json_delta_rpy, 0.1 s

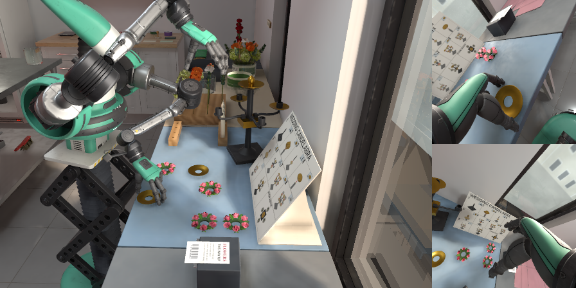R 452 -40 469, -1 0 -100, 100 0 -1, 96, tips 15 -12 123, 21 106 124, 4 106 125, -13 107 122, -28 104 102. L 259 -111 14, 1 -1 -100, -94 35 -1, 96, tips 15 9 124, 24 -102 125, 7 -102 125, -10 -40 66, -22 -39 59. Base. Camera 718 -1024 743, -20 86 -46, 97 23 1

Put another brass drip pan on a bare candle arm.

{"left": {"thumb": {"thumb_x": 0.0, "thumb_y": -1.6, "thumb_z": -0.1}, "index": {"index_x": 0.0, "index_y": 1.5, "index_z": 0.0}, "middle": {"middle_x": -0.1, "middle_y": 2.0, "middle_z": -0.1}}}
